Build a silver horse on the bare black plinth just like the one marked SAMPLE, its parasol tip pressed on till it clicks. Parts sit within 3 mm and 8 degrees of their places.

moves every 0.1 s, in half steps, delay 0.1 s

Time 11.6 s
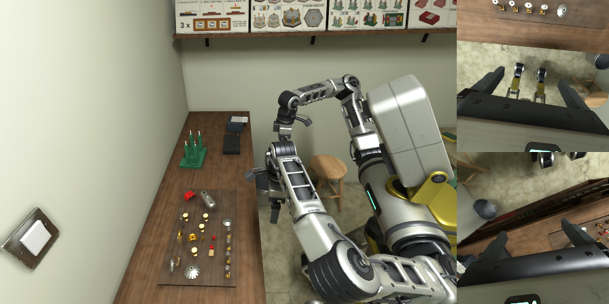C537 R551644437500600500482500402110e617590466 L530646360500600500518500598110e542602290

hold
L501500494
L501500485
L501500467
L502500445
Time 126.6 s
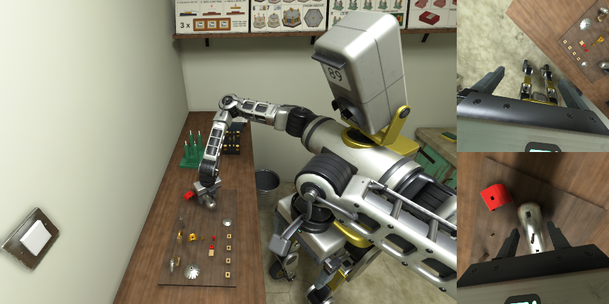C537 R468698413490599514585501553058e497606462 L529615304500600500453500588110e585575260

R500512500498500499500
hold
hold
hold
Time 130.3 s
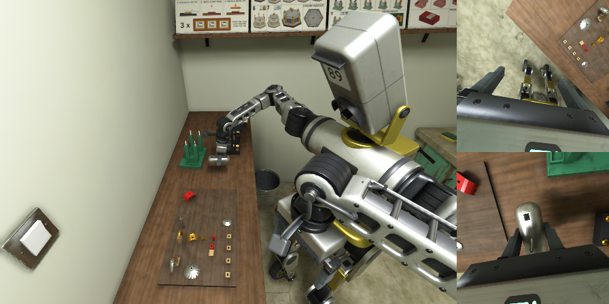C537 R480681463482598498494501600044e552609496 L529615304500600500453500588110e585575260

R516492559502462501500
R516492559502464501500
R516492559500464500500
R515492561500462500500
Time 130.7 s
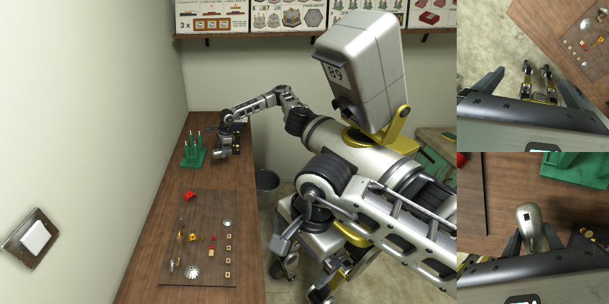C537 R484680476484598494466500594044e561609496 L529615304500600500453500588110e585575260

R515492561502462501500
R516494559502462501500e516504499
R517494560500462500500e512506499
R515492561500462500500e507506499
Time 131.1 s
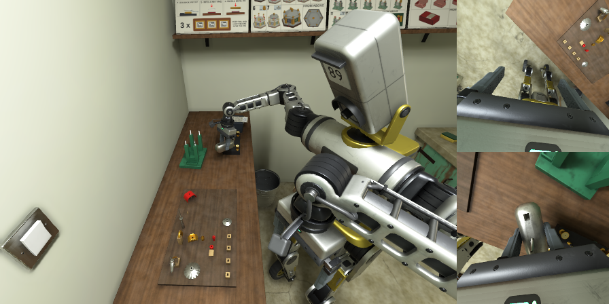C537 R488678489486598490441500581044e566609496 L529615304500600500453500588110e585575260

R515494561502462501500e503506499
R517496560502462501500
R517496560500464500500
R515496561503464499500
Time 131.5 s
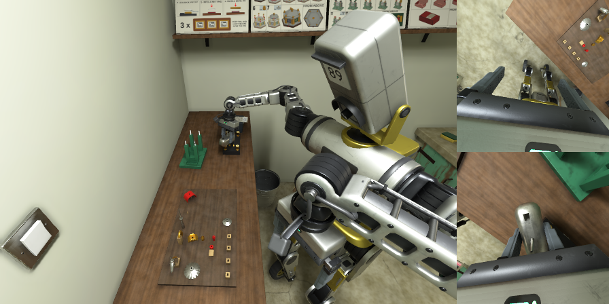C537 R492677503489598486420500560044e567610496 L529615304500600500453500588110e585575260

R515496561503462499500
R517498560500462500500
R516500559500462500500
R516502559502464501500e472508502
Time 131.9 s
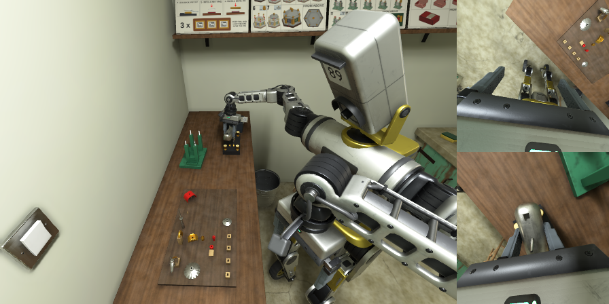C537 R495677516494598484406500535044e564610496 L529615304500600500453500588110e585575260

R513502551502468501500
R513504542502474501500
R508508529501482498500
R505508518501490498500
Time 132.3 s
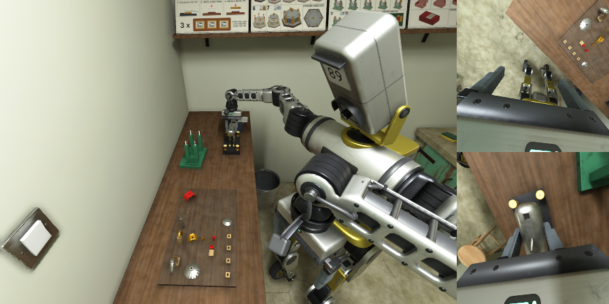C537 R498677527497598483401499512044e558611496 L529615304500600500453500588110e585575260

R500504509
hold
hold
hold
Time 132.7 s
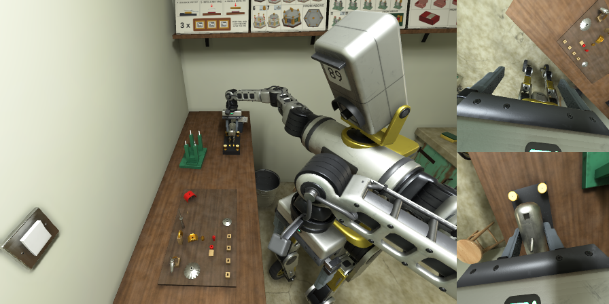C537 R499679530499599483400500507044e556611496 L529615304500600500453500588110e585575260

R498506499500498500500
R497514501
R497516501
R500516500
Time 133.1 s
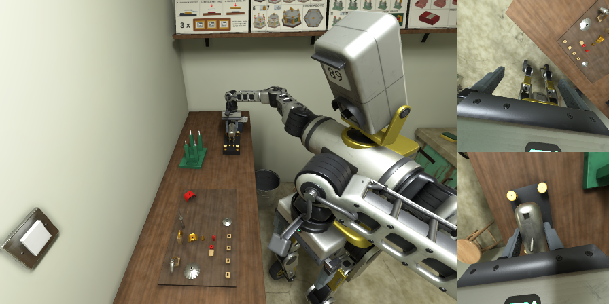C537 R499681530499599483400500506044e555612496 L529615304500600500453500588110e585575260

R500512500
R498508504
R500506504
R502506501
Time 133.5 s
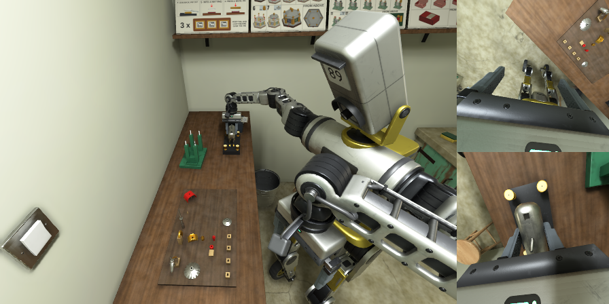C537 R498684531499599483400500506044e554613496 L529615304500600500453500588110e585575260

hold
hold
hold
R500502500498500499510
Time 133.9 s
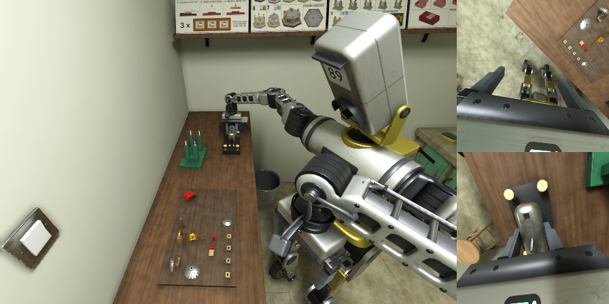C537 R499684530499599483400500506044e554613496 L529615304500600500453500588110e585575260

R500502500497500501509
R498502499499500502500
hold
R500492500
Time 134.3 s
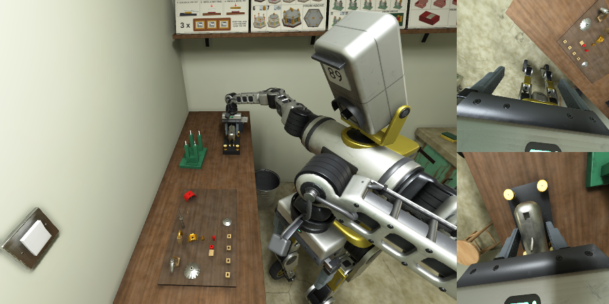C537 R498685530499598483400500506053e554613496 L529615304500600500453500588110e585575260

R502478501
R502458501
R500440500e513484502
R500432500e510484503
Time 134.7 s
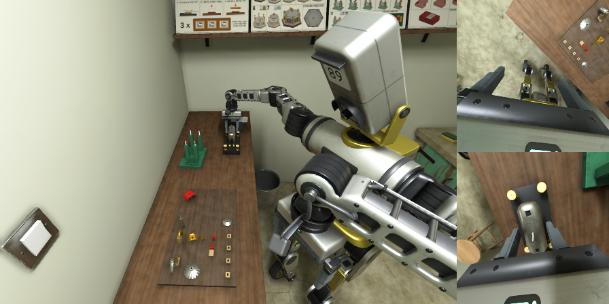C537 R499678531499598483400500506053e555611496 L529615304500600500453500588110e585575260

R500432500e508480502
R495444488500498500513e505484503
R485462468500494500500
R475480446500488500500
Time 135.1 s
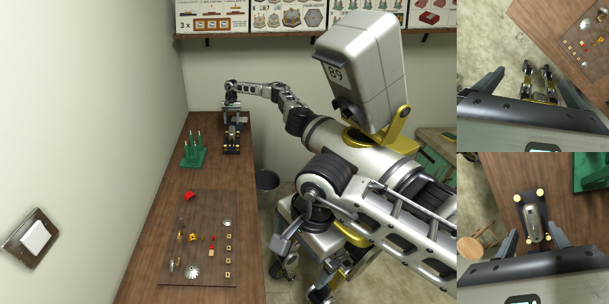C537 R498664529499599483400500505066e557607496 L529615304500600500453500588110e585575260

R466494423498484499500
R459506411498482499500
R458512408500482500500e482506500
R458514408500482500500e479510498
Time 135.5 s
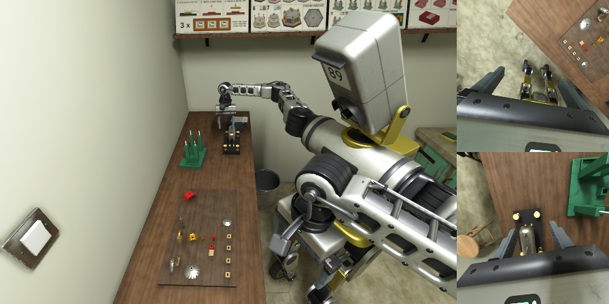C537 R490664512501599483400500493066e557606497 L529615304500600500453500588110e585575260

R457516410500480500500
R459518411498480499500
R460520409498482499500
R460520409499482502500
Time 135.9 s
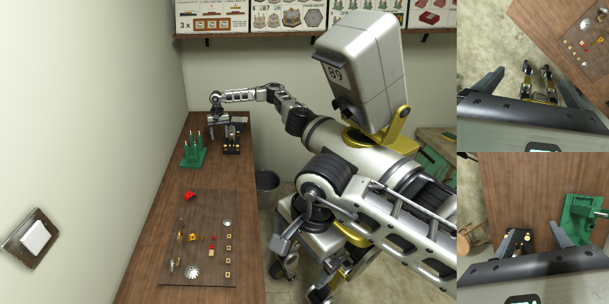C537 R480667492504599483402501478066e551607496 L529615304500600500453500588110e585575260

R459522411499482502500
R459522411498482499500
R461524412498482499500
R460524414500482500500
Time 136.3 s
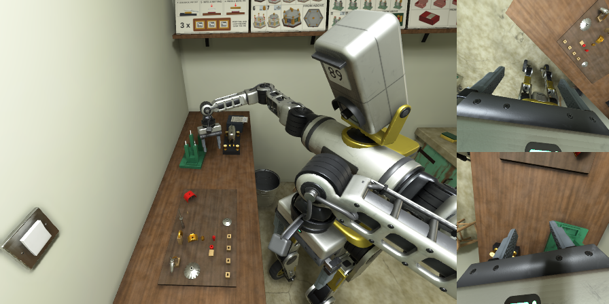C537 R471672472507598484406501465066e539605494 L529615304500600500453500588110e585575260

R460526414500482500500
R459526411499482502500
R459528411499482502500
R460528414500482500500
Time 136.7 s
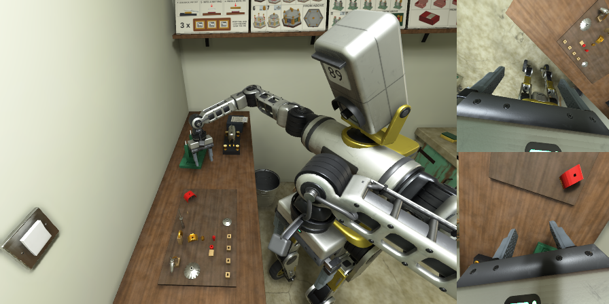C537 R462678452509598485412500452066e524605487 L529615304500600500453500588110e585575260

R462530414500482500500
R461532416499482502500
R460532418499482502500e437506438
R465530425500484500500e441506433
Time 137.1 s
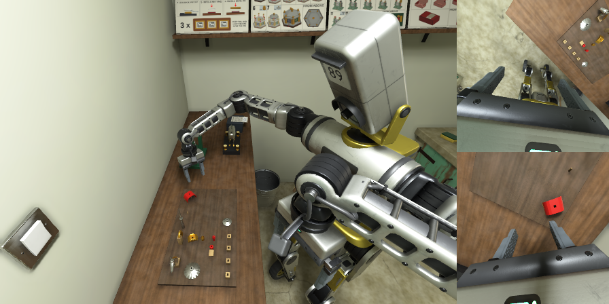C537 R453686433511598486420500440066e508607476 L529615304500600500453500588110e585575260

R470528439500488500500
R479526456499492502500
R488520474499496502500
R495512488500498500500
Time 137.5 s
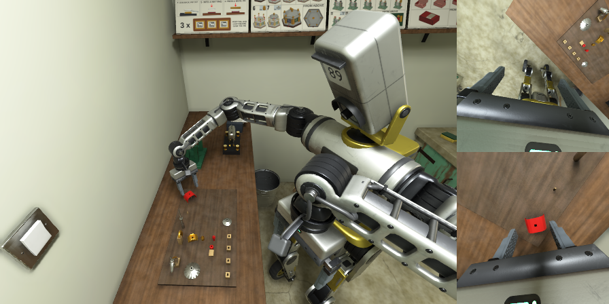C537 R447692421512598487425500434066e498609463 L529615304500600500453500588110e585575260

hold
hold
R500500500
hold
R500506500500500500497
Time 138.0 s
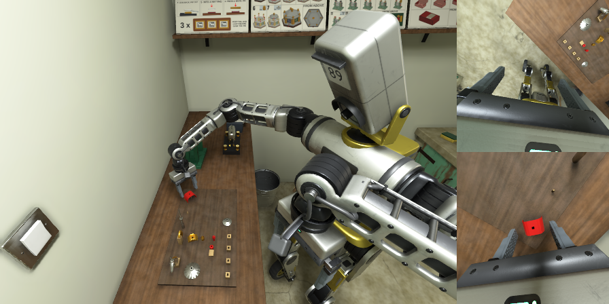C537 R447693420512598487426500433066e497610461 L529615304500600500453500588110e585575260

R502518501502500501500
R502530501
R499542502502500501500
R499540502
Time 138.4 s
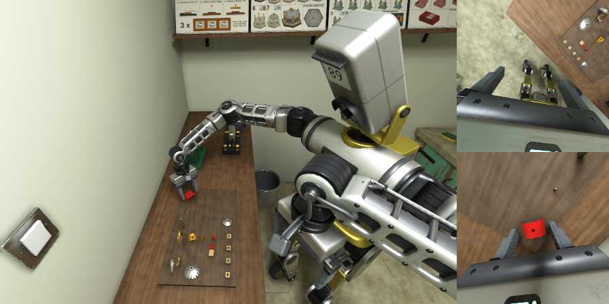C537 R447697420512599488426501433063e496611460 L529615304500600500453500588110e585575260

R500528500
R500514500
R500506500
hold
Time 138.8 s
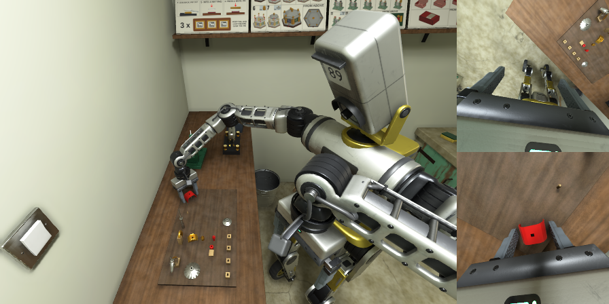C537 R447703420512599488425501433063e495614458 L529615304500600500453500588110e585575260

hold
R500500500500500500494
hold
R500500500500500500494
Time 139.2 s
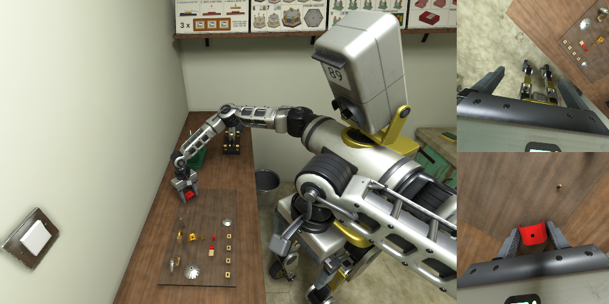C537 R447703420512599488425501433057e495614458 L529615304500600500453500588110e585575260

hold
R500500500500500500494
hold
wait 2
R500492500500500500494
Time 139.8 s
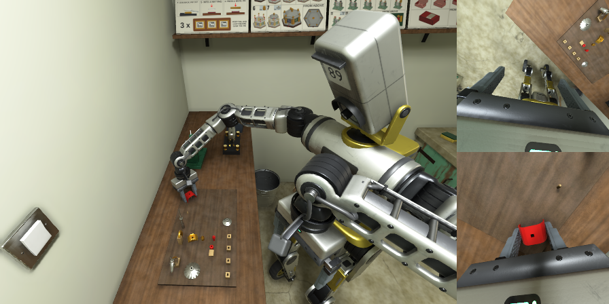C537 R447703420512599488425501433049e495614458 L529615304500600500453500588110e585575260

R500486500
R500478500
R501470503
R506454514499504502500
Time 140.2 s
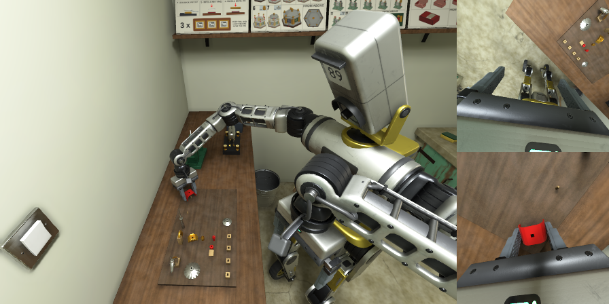C537 R447699420511599488426501433049e496613459 L529615304500600500453500588110e585575260

R515440529500506500500
R525436553500510500500
R535442570500514500500
R538450581498518499500
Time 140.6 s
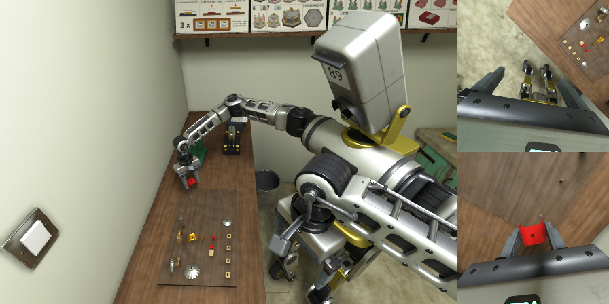C537 R451687429510599488421500438049e502608469 L529615304500600500453500588110e585575260

R538454586499518497500
R540460586501518498500
R542464587501518498500
R541468589500518500500
